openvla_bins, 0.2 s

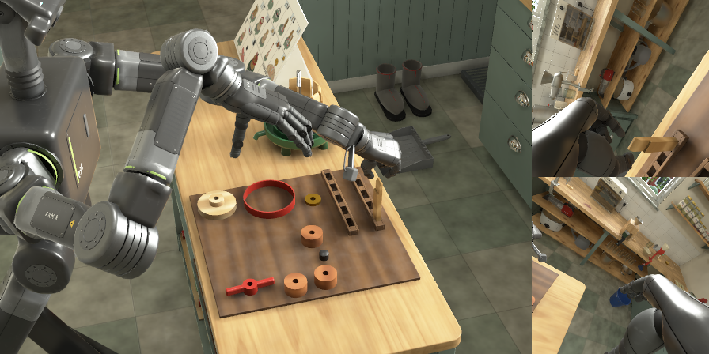R 7 -50 1431, 11 82 57, 99 -12 -2, 96, tips 15 -12 123, 21 106 124, 4 106 125, -13 107 122, -28 104 102. L 258 -6 1942, 2 47 88, -100 5 0, 13, tips 15 -27 124, 15 -66 126, 7 -43 74, -10 -40 66, -22 -39 60. Base. Camera 1357, -4 -79 -62

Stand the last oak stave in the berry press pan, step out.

128 128 128 128 128 128 255 128 128 128 128 128 128 128 128 128 128 128 128 128 128 128 128 128 128 128 128 128 32 128 128 128 128 128 128 128 128 128 128 128 128 128 128 128 128 128 128
